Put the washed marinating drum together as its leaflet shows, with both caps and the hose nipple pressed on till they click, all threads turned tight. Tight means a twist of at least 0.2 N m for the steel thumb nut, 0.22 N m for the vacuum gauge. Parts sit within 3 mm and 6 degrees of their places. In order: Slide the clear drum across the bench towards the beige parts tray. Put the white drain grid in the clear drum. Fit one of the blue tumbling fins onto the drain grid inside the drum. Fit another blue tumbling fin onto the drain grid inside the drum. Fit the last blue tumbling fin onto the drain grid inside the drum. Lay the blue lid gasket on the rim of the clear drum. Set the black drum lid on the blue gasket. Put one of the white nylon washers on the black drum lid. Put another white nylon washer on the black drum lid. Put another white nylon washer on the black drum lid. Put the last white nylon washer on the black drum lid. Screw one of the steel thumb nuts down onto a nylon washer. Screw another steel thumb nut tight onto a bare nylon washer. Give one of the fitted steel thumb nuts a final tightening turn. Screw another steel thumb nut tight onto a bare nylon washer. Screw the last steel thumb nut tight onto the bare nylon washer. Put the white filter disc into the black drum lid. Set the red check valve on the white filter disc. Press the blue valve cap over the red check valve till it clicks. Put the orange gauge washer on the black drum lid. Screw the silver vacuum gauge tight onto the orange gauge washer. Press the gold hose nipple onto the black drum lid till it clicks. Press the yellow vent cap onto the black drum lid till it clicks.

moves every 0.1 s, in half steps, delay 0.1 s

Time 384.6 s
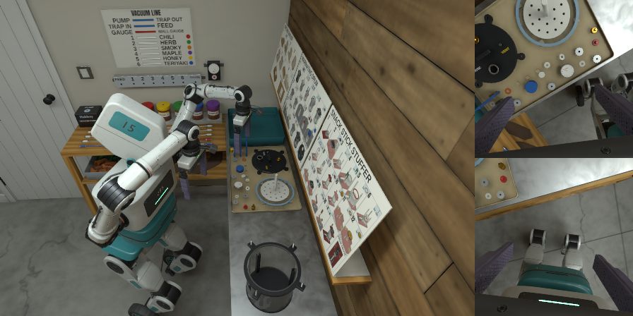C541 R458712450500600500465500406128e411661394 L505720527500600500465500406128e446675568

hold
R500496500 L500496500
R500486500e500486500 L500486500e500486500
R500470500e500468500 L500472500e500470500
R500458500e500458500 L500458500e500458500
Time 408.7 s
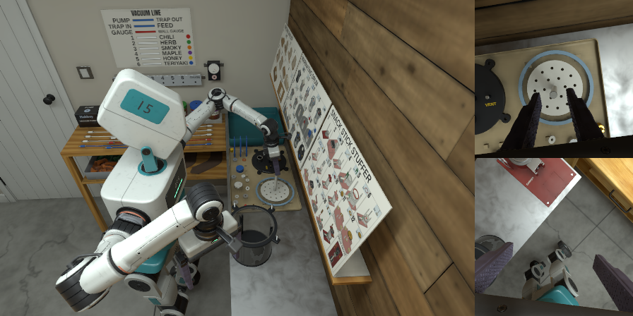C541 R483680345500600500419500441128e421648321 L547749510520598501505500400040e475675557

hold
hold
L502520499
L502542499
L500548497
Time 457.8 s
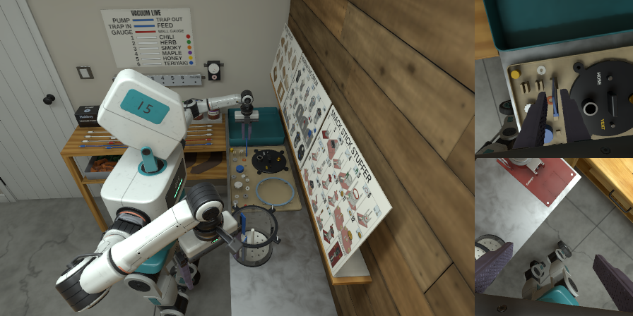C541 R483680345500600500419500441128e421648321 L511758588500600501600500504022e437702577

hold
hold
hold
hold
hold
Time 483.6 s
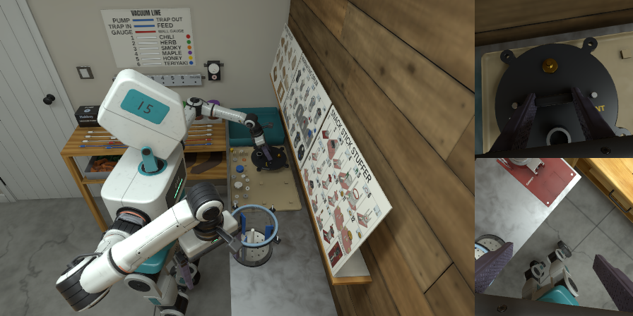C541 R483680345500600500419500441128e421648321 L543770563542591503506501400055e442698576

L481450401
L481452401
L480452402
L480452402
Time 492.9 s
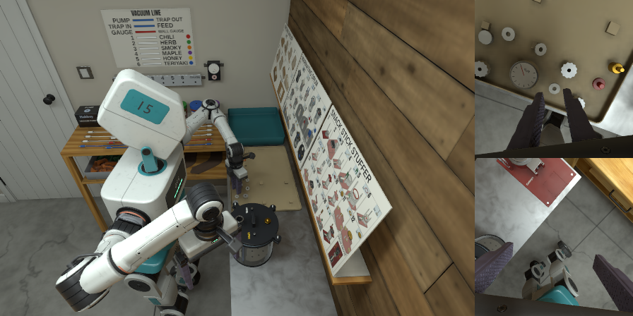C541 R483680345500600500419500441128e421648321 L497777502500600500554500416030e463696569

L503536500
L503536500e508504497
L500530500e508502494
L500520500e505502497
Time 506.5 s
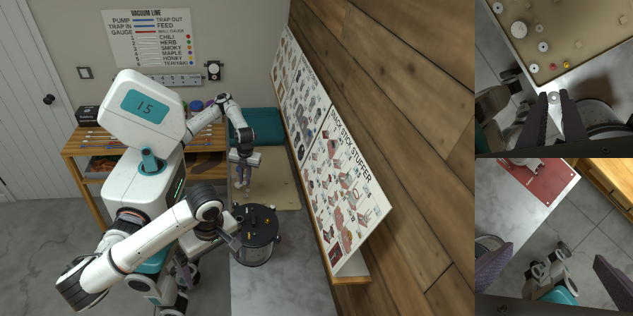C541 R483680345500600500419500441128e421648321 L506737477500600501595500470019e484678550

L489458400
L489464398497500500500e534460413
L491470396e526462408
L490478395
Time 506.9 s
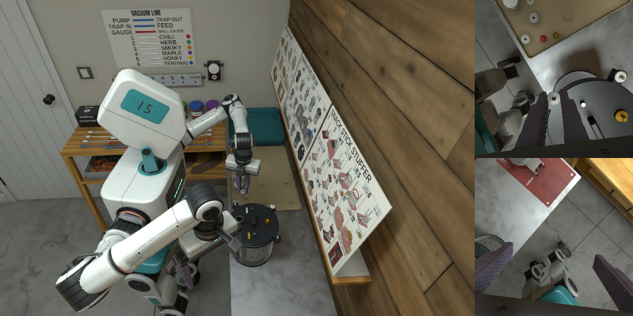C541 R483680345500600500419500441128e421647321 L504727454500600501595500470019e493669531

L490486392
L489494390
L487498392
L490500392
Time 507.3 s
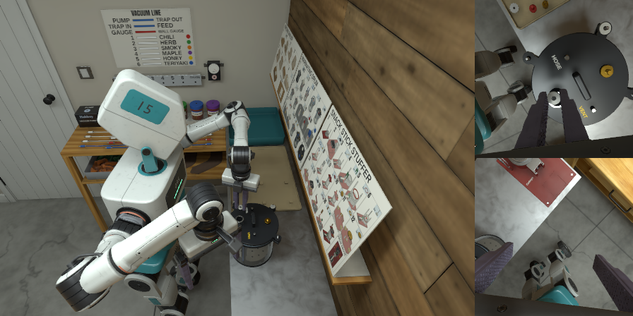C541 R483680345500600500419500441128e421648321 L501725430500600501595501470019e498664508

L491504394
L492514408e489500412
L494526429
L498534460
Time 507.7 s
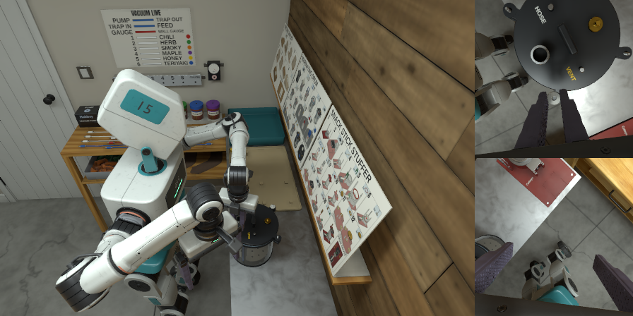C541 R483680345500600500419500441128e421647321 L499727409500600501595501470019e497664485

L502534489
L503522500
hold
hold
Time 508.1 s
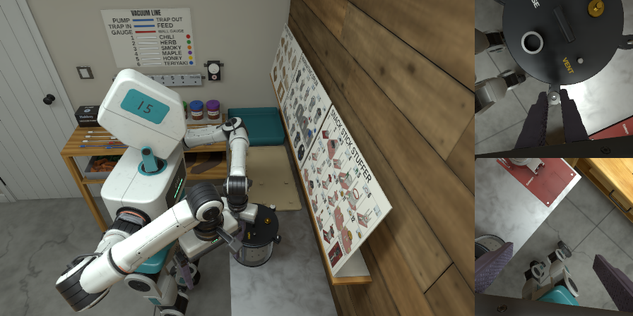C541 R484680345500600500419500441128e421647321 L499732405500600500595500470019e497667481

hold
L499512496
L496524491
L496526491
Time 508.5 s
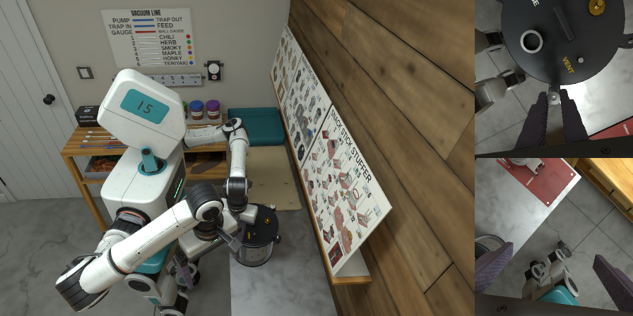C541 R483680345500600500419500441128e421647321 L499734405500600500595500470019e497667480

L499518496
L500510500
hold
hold
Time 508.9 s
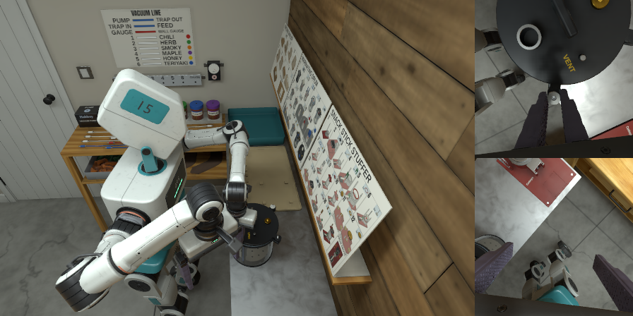C541 R483680345500600500419500441128e421647321 L498738404500600500595500470019e497669479

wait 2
L502500499
L502504499
L499508498
L497510500
L500510500
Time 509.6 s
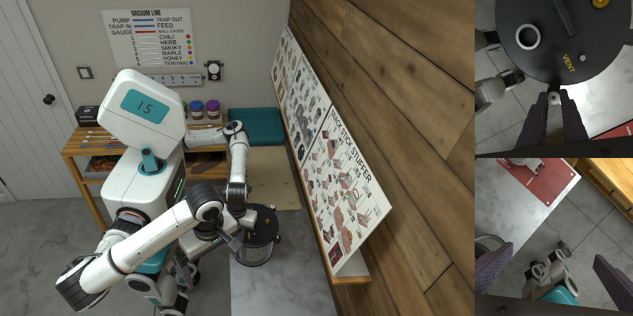C541 R483680345500600500419500441128e421647321 L498738404500600500595500470019e498669479

L501510502
L500510500
L500510500
L500510500
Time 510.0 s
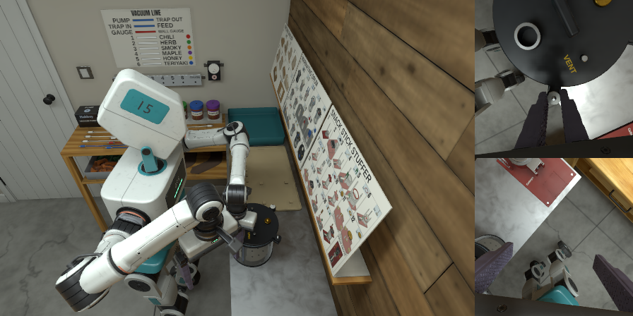C541 R483680345500600500419500441128e421647321 L498741404500600500595500470019e498670479

L500508500
hold
hold
L500500500
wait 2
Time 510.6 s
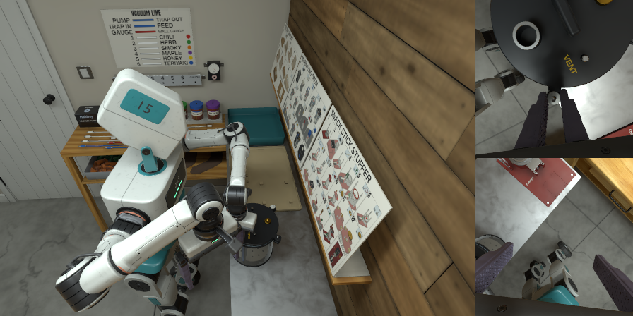C541 R483680345500600500419500441128e421647321 L498742404500600500595500470019e498671479

hold
L500500500500500500511
hold
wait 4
L500472500
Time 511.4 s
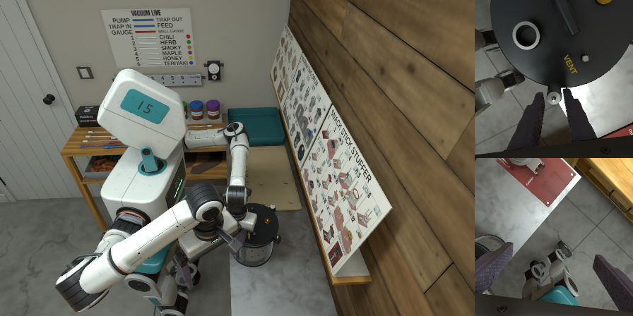C541 R483680345500600500419500441128e421647321 L498742404500600500595500470030e498671479

L501444504
L501430519
L501428536500498500500
L502440562
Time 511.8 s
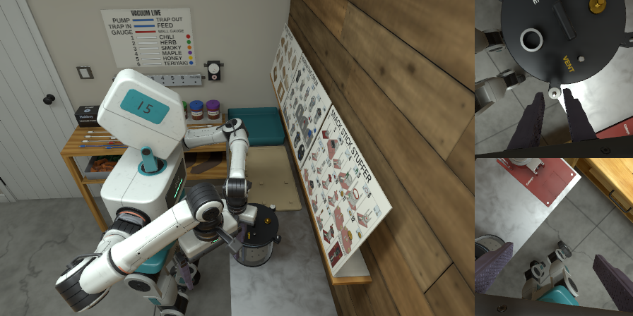C541 R483680345500600500419500441128e421647321 L498732405500600500595500470030e497667481

L502456587501498502500
L504468600501496502500
L502476604
L502480604502498499500
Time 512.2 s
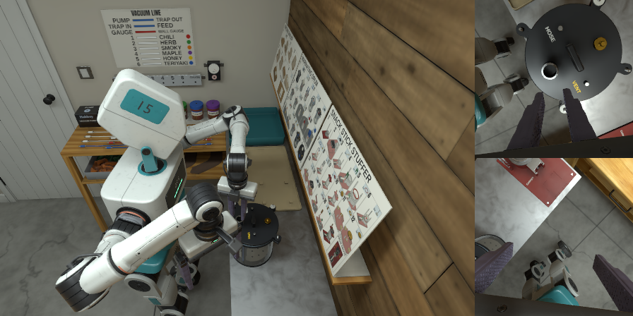C541 R483680345500600500419500441128e421648321 L499721423500600499596500472030e497662498

L503484605503498500500e485496596
L503490605501496502500
L503496605
L503502605503498500500
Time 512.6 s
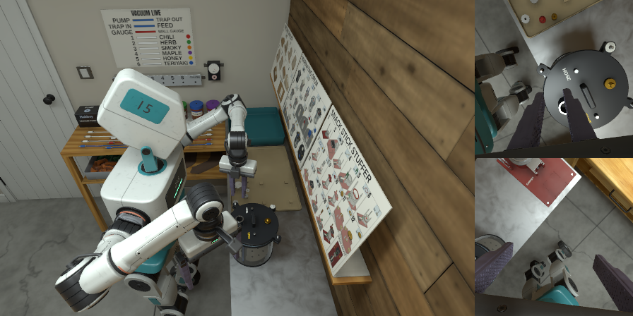C541 R483680345500600500419500441128e421647321 L500717446501600499597499474030e494662521

L503510605503498500500
L503518605501498502500
L504524603501496502500e453534587
L503532601e447536581
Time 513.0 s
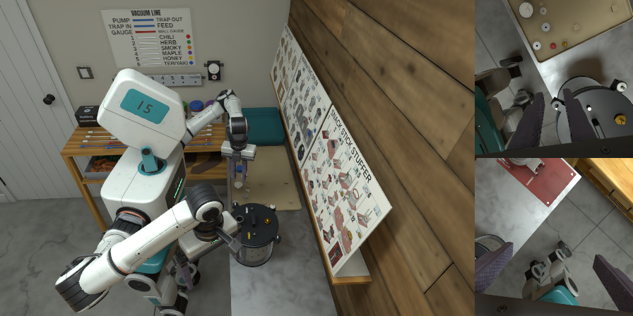C541 R483680345500600500419500441128e421647321 L500719469501600499597499476030e487669542

L503538598503498500500e445544575
L505542597503498500500e442546567
L504544595503496500500
L502544597
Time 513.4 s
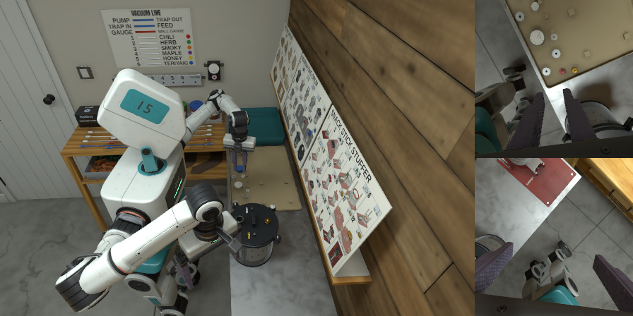C541 R483680345500600500419500441128e421647321 L501727491500600499598499478030e474678559

L502544597501498502500
L502544594501498502500
L504544593502496499500
L504544595
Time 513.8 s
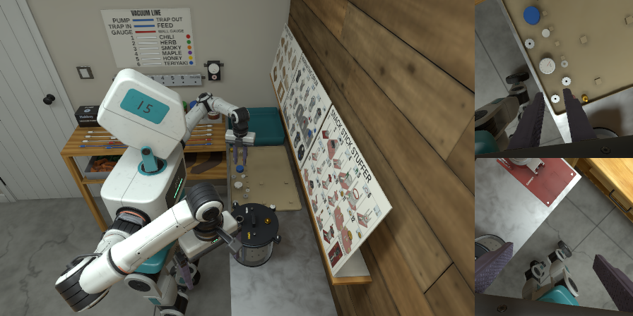C541 R483680345500600500419500441128e421647321 L502737512500600499598500480030e458689571

L504544595502498499500
L504544595
L504544595503498500500
L502544594502496499500
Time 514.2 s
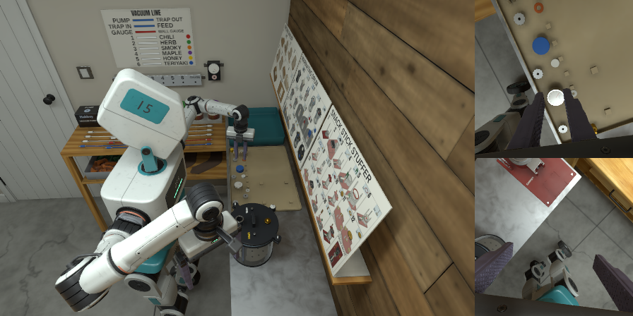C541 R483680345500600500419500441128e421647321 L502747533500600499598500482030e442696576

L502544594500496500500e453516503
L504544595e464516501
L505544594502498499500e471512501
L505544594502496499500e478506501
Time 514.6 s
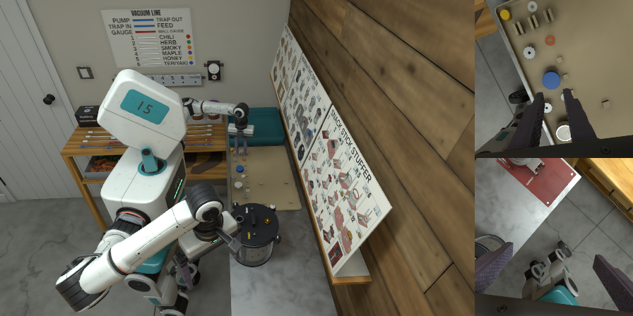C541 R483680345500600500419500441128e421648321 L503757555500600499599500484030e432699577

L504544595e483504500
L504544595502498499500
L504544593502498499500
L504540583502498499500
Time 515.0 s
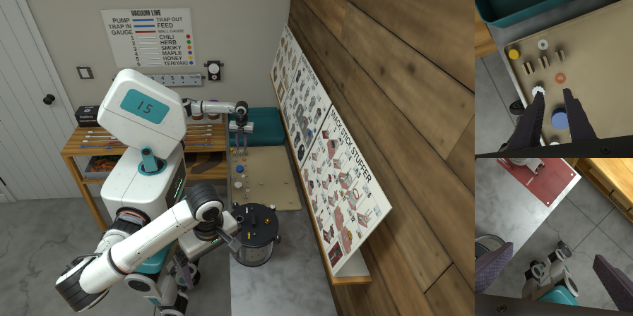C541 R483680345500600500419500441128e421647321 L504767576500600499599500486030e429700577

L505532570502498499500
L504524551
L504516537502498499500
L502508520
